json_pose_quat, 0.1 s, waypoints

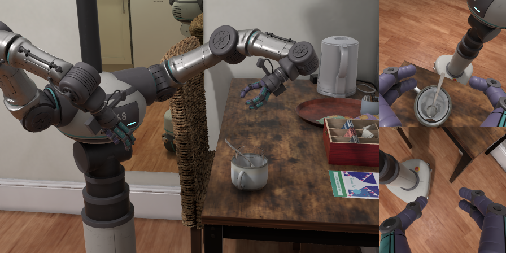R 300 -101 190, -5 50 -86, 98 19 6, 32, tips 0 -22 97, 8 22 96, -8 22 97. L 345 211 227, -41 -71 -57, -89 46 7, 49, tips 0 31 86, 8 -30 87, -8 -30 87. Camera 1194 -589 600, -75 56 -35, 61 80 -2
{"right": {"position": [0.300, -0.101, 0.190], "rotation": [0.183, -0.609, -0.748, -0.188], "gripper": 0.032, "thumb": [0.000, -0.022, 0.097], "index": [0.008, 0.022, 0.096], "middle": [-0.008, 0.022, 0.097]}, "left": {"position": [0.345, 0.211, 0.227], "rotation": [0.412, 0.474, -0.748, 0.214], "gripper": 0.049, "thumb": [0.000, 0.031, 0.086], "index": [0.008, -0.030, 0.087], "middle": [-0.008, -0.030, 0.087]}}

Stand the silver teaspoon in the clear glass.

{"done": true}
